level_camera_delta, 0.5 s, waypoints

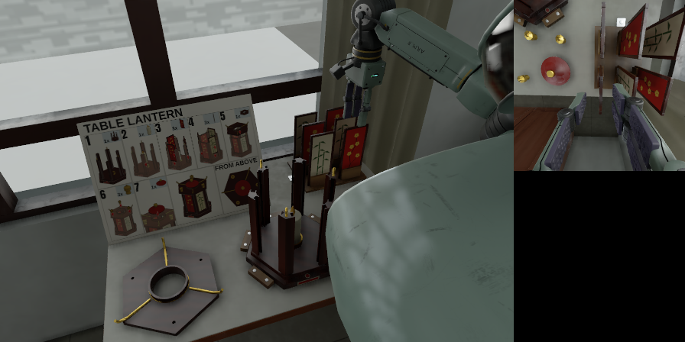R 236 440 778, -1 100 -1, -31 1 95, 37. Base. Camera 653, -3 62 79, 100 4 0

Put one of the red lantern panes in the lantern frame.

R504508507501501500500 B500500500
